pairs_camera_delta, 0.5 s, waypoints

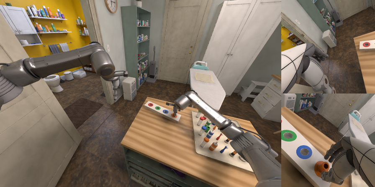R 294 164 803, 1 81 58, 40 -53 74, 36, tips 14 24 134, 26 76 135, 7 76 135, -11 45 66. L -142 -9 582, 0 82 57, 8 57 -82, 104, tips 9 10 133, 25 -112 135, 6 -113 135, -11 -113 131. Base. Camera 662, 0 -82 -57

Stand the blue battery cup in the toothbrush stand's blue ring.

R: position x=+88 y=-19 z=-39 rotation rx=-0.4 ry=+10.5 rz=+7.4 grip=-1 thumb thumb_x=+0 thumb_y=+1 thumb_z=+0 index index_x=+0 index_y=+0 index_z=+0 middle middle_x=+0 middle_y=+1 middle_z=+0 ring ring_x=+0 ring_y=-1 ring_z=+4 | L: position x=+0 y=+0 z=+0 rotation rx=+0.1 ry=+0.0 rz=+0.0 | base forward=+0 left=+0 turn_left=+0.0
